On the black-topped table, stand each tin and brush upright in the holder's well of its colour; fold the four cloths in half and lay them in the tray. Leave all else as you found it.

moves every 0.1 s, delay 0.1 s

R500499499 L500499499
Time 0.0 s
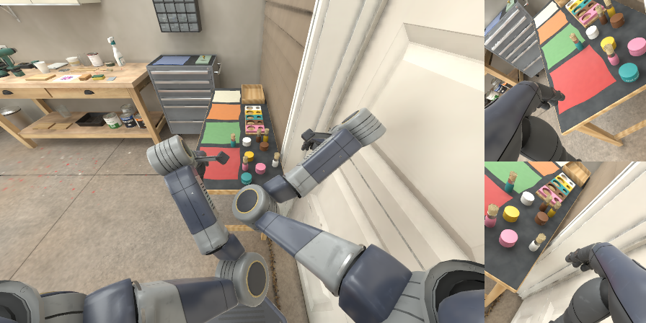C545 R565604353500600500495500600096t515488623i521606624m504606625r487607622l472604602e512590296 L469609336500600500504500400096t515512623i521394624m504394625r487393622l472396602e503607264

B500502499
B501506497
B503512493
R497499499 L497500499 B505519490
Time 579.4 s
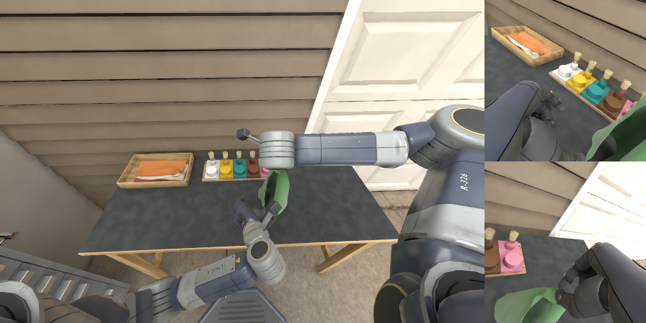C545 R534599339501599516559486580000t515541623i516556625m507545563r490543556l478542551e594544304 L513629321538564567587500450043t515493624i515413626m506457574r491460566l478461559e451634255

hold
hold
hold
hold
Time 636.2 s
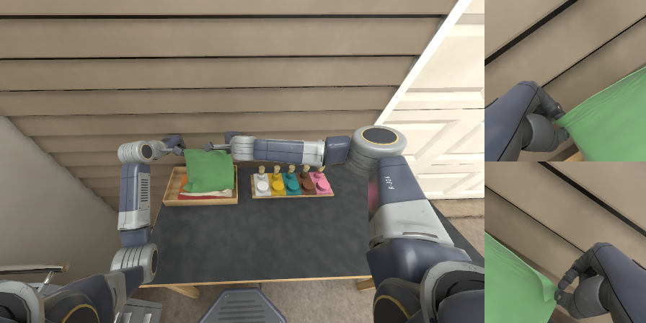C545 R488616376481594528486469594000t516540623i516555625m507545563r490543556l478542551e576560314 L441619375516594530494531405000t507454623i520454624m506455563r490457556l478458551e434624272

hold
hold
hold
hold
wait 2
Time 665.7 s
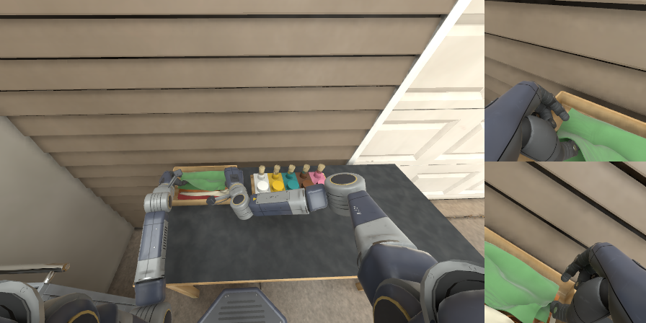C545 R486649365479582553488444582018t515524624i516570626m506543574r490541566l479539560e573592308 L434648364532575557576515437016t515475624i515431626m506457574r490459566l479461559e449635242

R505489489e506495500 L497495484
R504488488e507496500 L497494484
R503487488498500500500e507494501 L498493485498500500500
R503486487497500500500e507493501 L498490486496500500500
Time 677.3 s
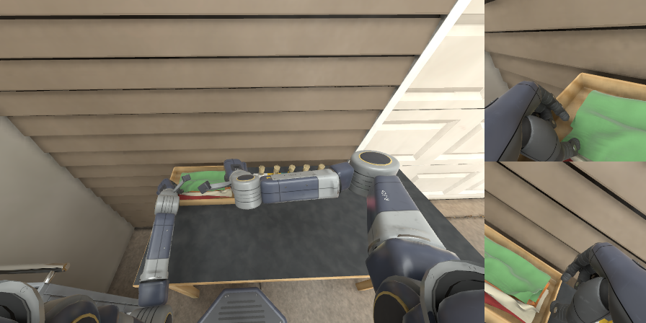C545 R489622344482594529487469594018t515524624i516570626m506543574r490541566l479539560e581575312 L427659359512587548579520443016t515475624i515431626m506457574r490459566l479461559e449636242

L499500505
L499499505
hold
L500499500
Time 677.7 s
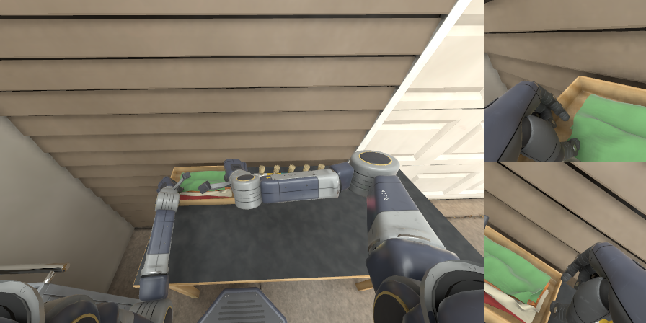C545 R489622344482594529487469594018t515524624i516570626m506543574r490541566l479539560e581575311 L426659362512587548579520443016t515475624i515431626m506457574r490459566l479461559e449635244

L500496499
L500492499
L500487498
L500484497
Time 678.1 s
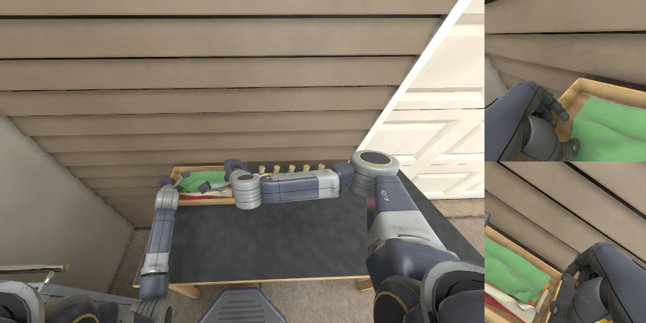C545 R489622344482594529487469594018t515524624i516570626m506543574r490541566l479539560e581575311 L426658362512587548579520443016t515475624i515431626m506457574r490459566l479461559e449635245

L499481494499500500500
L499480489498500499500
L499482484497501497500
L499485480497502496500
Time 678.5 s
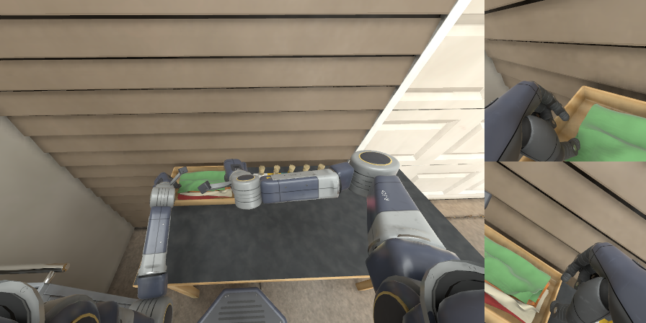C545 R489622344482594529487469594018t515524624i516570626m506543574r490541566l479539560e581575311 L426650359513588547580519443016t515475624i515431626m506457574r490459566l479461559e449635245

L499487479497502496500
L498489480496501496500
L498490483496501497500
L499492486497501497500
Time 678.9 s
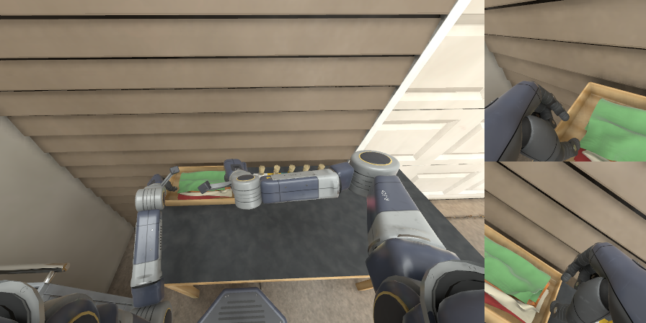C545 R489622344482594529487469594018t515524624i516570626m506543574r490541566l479539560e581575312 L426644350520589541579510440016t515475624i515431626m506457574r490459566l479461559e449635242

L500494489
L500495491499501499500
hold
hold
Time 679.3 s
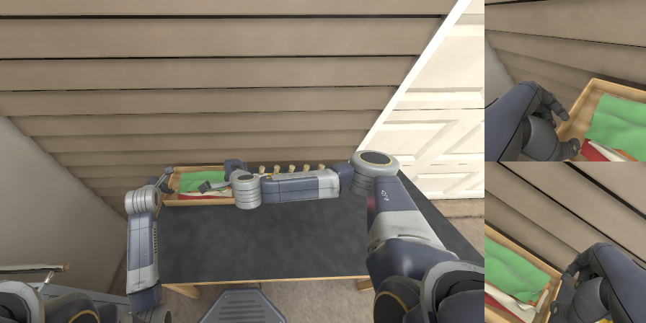C545 R489622344482594529487469594018t515524624i516570626m506543574r490541566l479539560e581575311 L425642346522589539579507439016t515475624i515431626m506457574r490459566l479461559e449636241

hold
hold
Lt515494500i500489501m500500502r500501501
Lt539477493i499464496m498488532r500502515l500501506
Lt550457478i507440483m497445551r496477547l497493529
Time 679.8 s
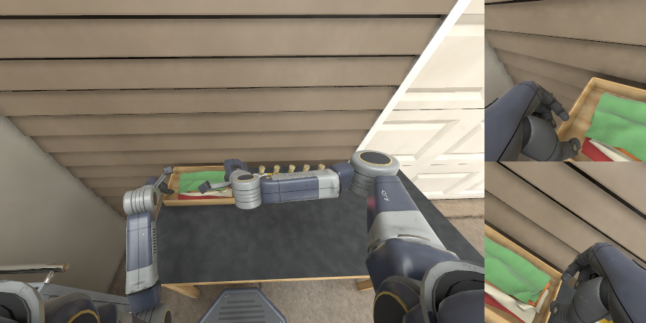C545 R489622344482594529487469594018t515524624i516570626m506543574r490541566l479539560e581575311 L425642346523589539579507438016t518474625i515429626m506457575r490460566l479461559e449636241

Lt536443462i507444476m495400529r493425548l487459544
Lt503441456i509464478m500403494r492396513l479424524
Lt488460469i507483485r496419485l481428498
Lt490484488i505496496m502489492r500472486l494465489
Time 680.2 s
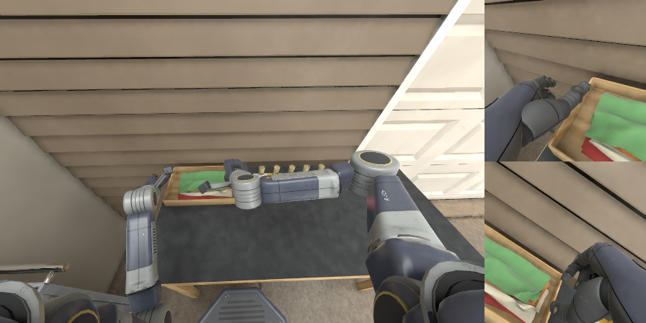C545 R489622344482594529487469594018t515524624i516570626m506543574r490541566l479539560e581575311 L425642346523589539579507438035t571415588i522364605m502366618r483393620l465423605e449636241

Lt499502502i499510510m501508507r501497498l500490493
Lt498514510i491540526m499548521r501521513l502505504
Lt488528513i490571526m500589500r504570511l507537512
Lt475539508i495577513m502588467r506594477l515571493
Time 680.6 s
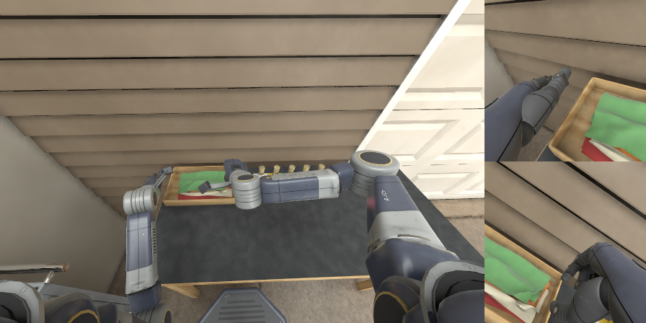C545 R489622344482594529487469594018t515524624i516570626m506543574r490541566l479539560e581575312 L425641346523589539579507438019t560403580i522372612m504366617r483366607l459385593e449636241

Lt467542496i500551501m503555453r506572451l516567465
Lt476529492i501523497r503529453l506538460
Lt487517496l505507474
Lt496505497i500503499m500501494r500500493l503499491
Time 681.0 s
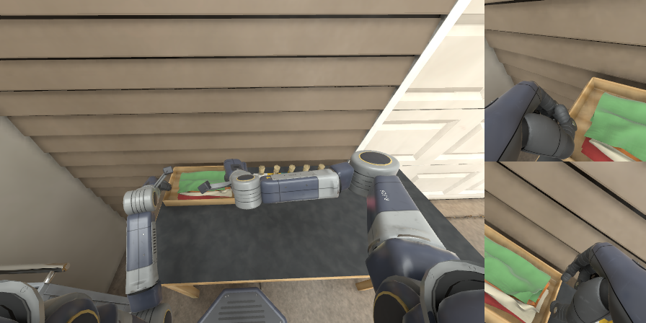C545 R489622344482594529487469594018t515524624i516570626m506543574r490541566l479539560e581575312 L425641346523589539579507439000t528448584i517446626m506455581r490460573l475462570e449636241

Lt498503498r500500498l501499496
L500501502499500501500t497502498i500502500
L500503506498500502500i501504499l501500499
L499505510497501503500i501503499m500500499l500500499
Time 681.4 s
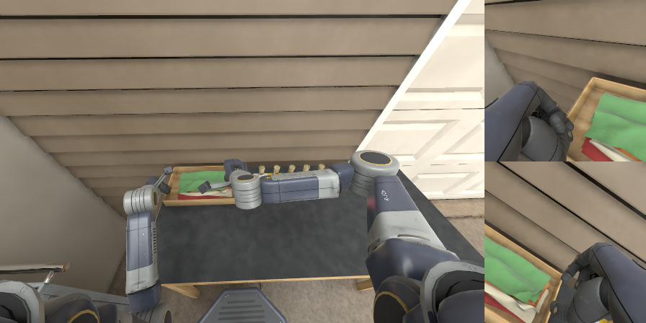C545 R489622344482594529487469594018t515524624i516570626m506543574r490541566l479539560e581575312 L425642346522590538579507438000t522455581i517449625m506456575r490460566l478461561e449635242

L499506513496502504500t500501500e492498515
L499508515495502505500e491497517
L498509516495502505500
L500510519495502506500i499498501
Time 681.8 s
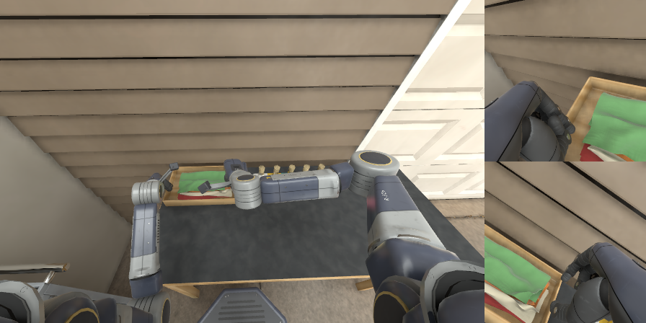C545 R489622344482594529487469594018t515524624i516570626m506543574r490541566l479539560e581575311 L425645352517593532577507436000t521456580i518454624m506456574r490460566l478461560e446635248

L500511520494502507500i499498501
L500513518495502506500
L500515514496502505500
L501515509
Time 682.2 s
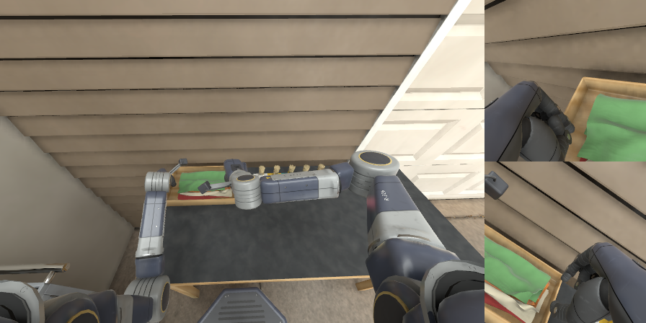C545 R489622344482594529487469594018t515524624i516570626m506543574r490541566l479539560e581575311 L424651360510597523574508433000t521456580i517453624m506456574r490460566l478461560e444633256

L502514504
R501499498 L502512501
L502510500
L501508500
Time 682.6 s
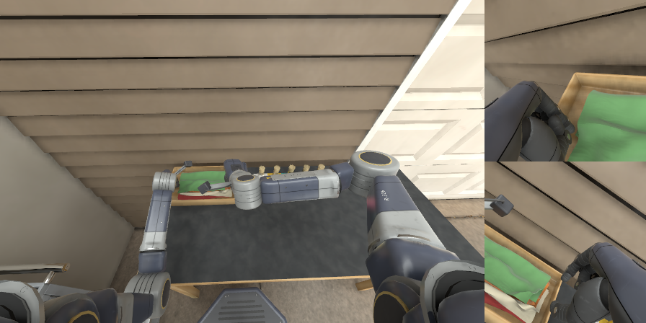C545 R490622344482594529487469594018t515524624i516570626m506543574r490541566l479539560e581575311 L424657363508597521573509432000t521456580i517453624m506456574r490460566l478461560e444632258

L501506499
L501503499
hold
hold
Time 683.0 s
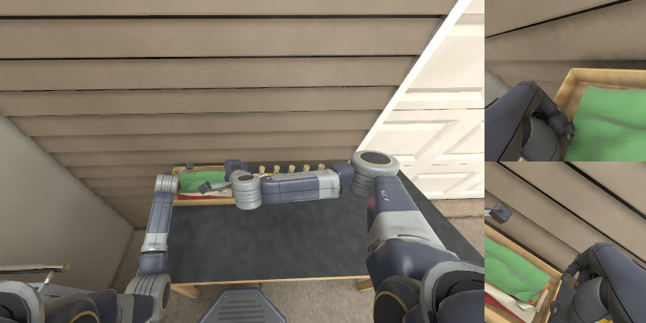C545 R490622344482594529487469594018t515524624i516570626m506543574r490541566l479539560e581575311 L425660363508597521573509432000t521456580i517453624m506456574r490460566l478461560e444633257

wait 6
L501501499
hold
hold
L500500499
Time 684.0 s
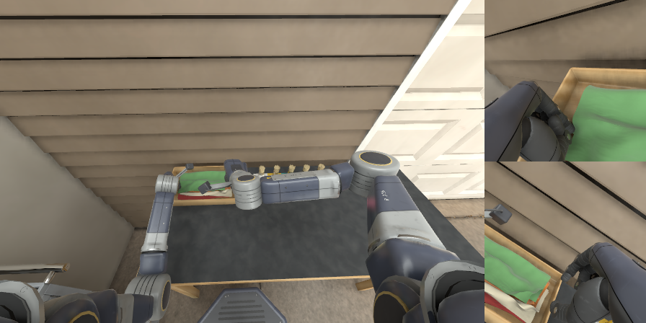C545 R490622344482594529487469594018t515524624i516570626m506543574r490541566l479539560e581575311 L425661363508597521573509432000t521456580i517453624m506456574r490460566l478461560e444633257

L500501499
L501501498
L501501498
hold
